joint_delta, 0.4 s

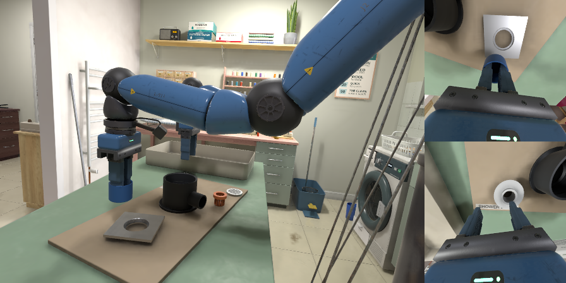R joints -6 22 86 0 -109 6, 560 -166 979, 0 0 -100, 0 100 0, 60. L joints -7 32 68 0 -100 7, 617 148 966, 0 0 -100, 0 100 0, 18. Torso joints 795. Base. Camera 311 608 1180, 21 -96 -18, -97 -22 7

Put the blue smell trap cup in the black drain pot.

R500500501500500500500 L401455628502414600503
